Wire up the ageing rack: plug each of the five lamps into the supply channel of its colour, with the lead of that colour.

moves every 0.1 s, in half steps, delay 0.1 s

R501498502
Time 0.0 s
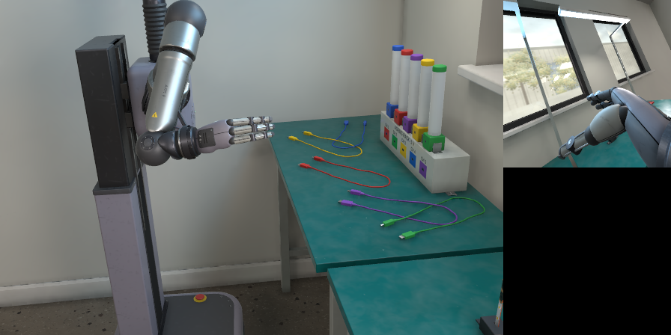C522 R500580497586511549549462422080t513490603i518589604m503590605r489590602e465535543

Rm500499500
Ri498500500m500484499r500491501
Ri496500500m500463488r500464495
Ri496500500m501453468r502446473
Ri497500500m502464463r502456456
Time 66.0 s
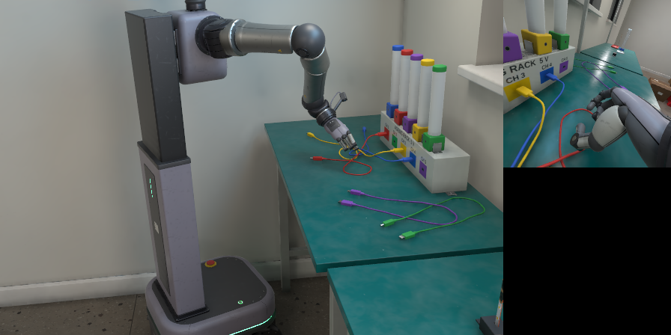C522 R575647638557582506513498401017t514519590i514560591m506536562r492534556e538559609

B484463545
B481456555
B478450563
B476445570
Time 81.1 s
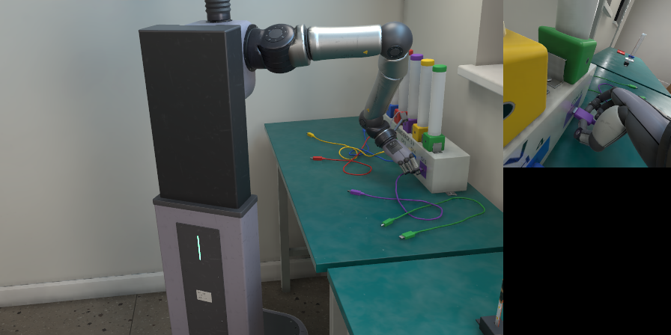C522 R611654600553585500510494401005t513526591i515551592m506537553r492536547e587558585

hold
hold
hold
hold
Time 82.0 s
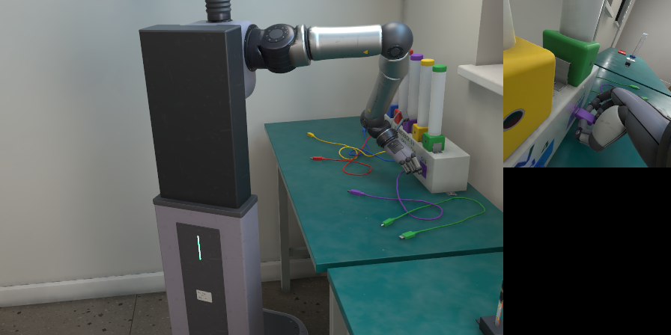C522 R612654600554584501511495401005t514526590i515551592m506537553r492536547e587557585

R479500499t500496500i500503499
R470500498
R468498498t500499500i500502500m500500501r500499501
R474498497t501501500m500499505r500499504
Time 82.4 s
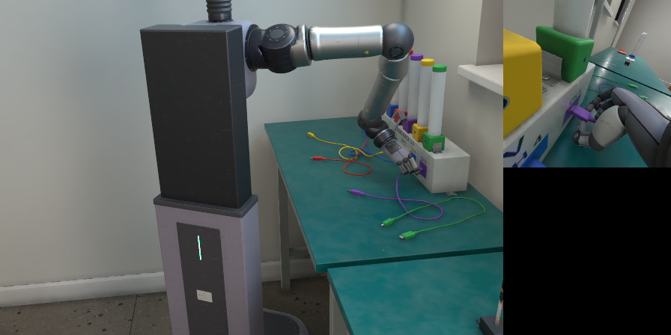C522 R610654600554584501511495401011t513522590i515554592m506537553r492536547e587558585

Rm500499506r500498505
Rm500499506r500498505
Rm500500505r500499504
Rt500504500i500495499r500500504
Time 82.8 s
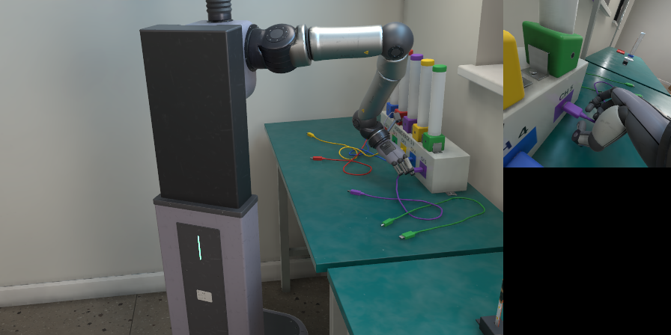C522 R607654599554584501511495401010t514523590i515555592m506536559r492534552e587558584

Rt500505500
Ri500495500
Ri500495500
Ri500495500
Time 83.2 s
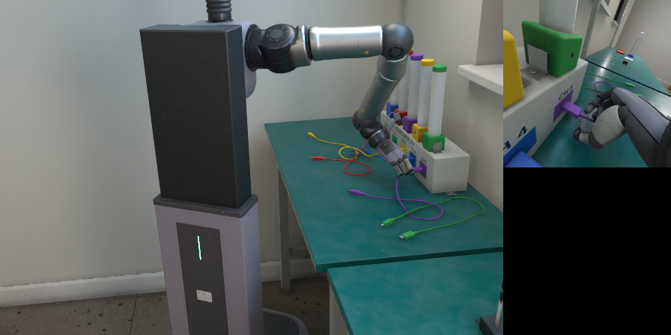C522 R607654599554584501511495401003t514527590i515551592m506536562r492534556e587558584

Rt500501500i500495500
Rt500503500i500495500
Rt500503500i500495499
Rt500502500i500500499
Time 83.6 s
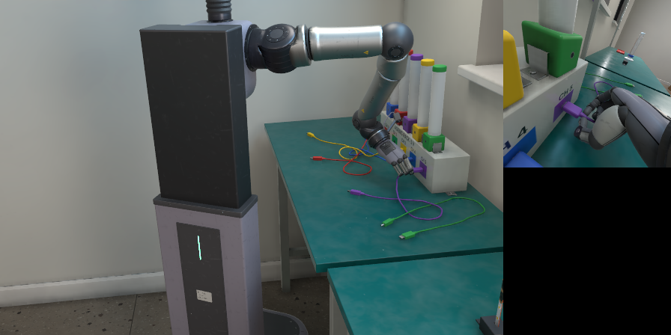C522 R607654599554584501511495401000t514529590i515546592m506536562r492534556e587558584

Rt501502499i501497498r500500499
Rt501505498i501494497m500500498r500500498
Rt501507496i501492496m500500497
Rr500500497
R501498502m500500497
R503498503t501506497r500500498
R507496504m500500497r500500498
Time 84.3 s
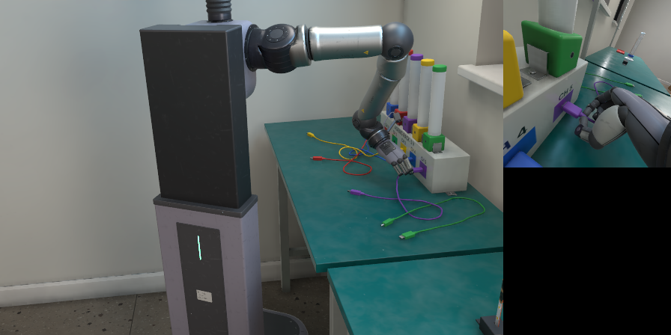C522 R607654599554584501511495401000t515530590i516544592m506536558r492534552e587558584

R512496505r500500498
R516498506
R518498505m500500497r500500498
R518498505
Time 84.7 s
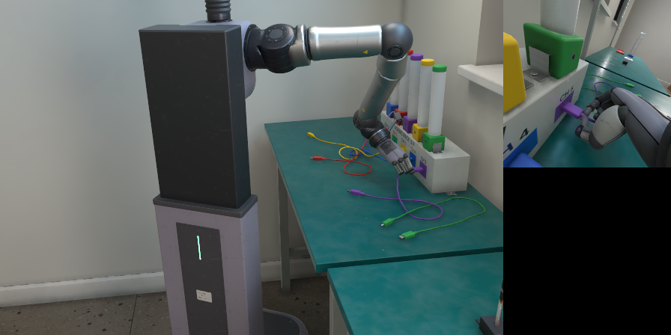C522 R607654599554584501511495401000t514530590i516545592m506536556r492534550e587558584

R518498505
Rm500501499r500501498
hold
hold
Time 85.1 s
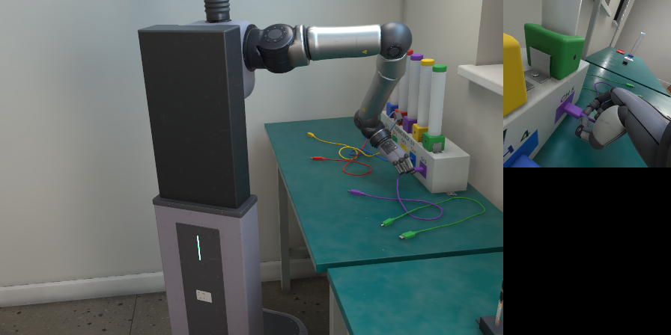C522 R608654599553585501511495401000t514530590i516545592m506537553r492535548e587558584

R507500504
R498498501r500501500
R496498501t502503499i501496498m500500502r500500501
R496498501t501499500i500503499m499500505r500499504
Rt501496501i499508500r500497506
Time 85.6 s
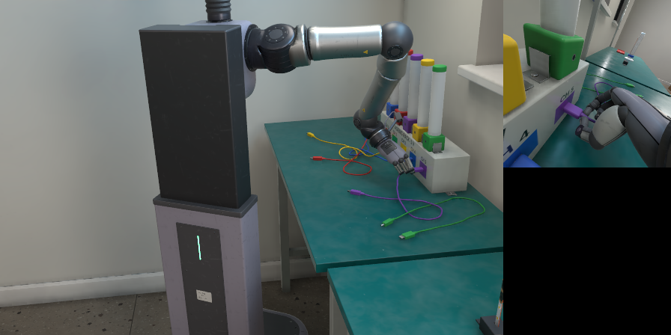C522 R607654599554584501511495401000t514530590i516545592m506537553r492536547e587557584

Rt501495501i499509500m500500505r500498506
Rm500501503r500500505
Rt500498500i500502500m500500502
Rm500499503
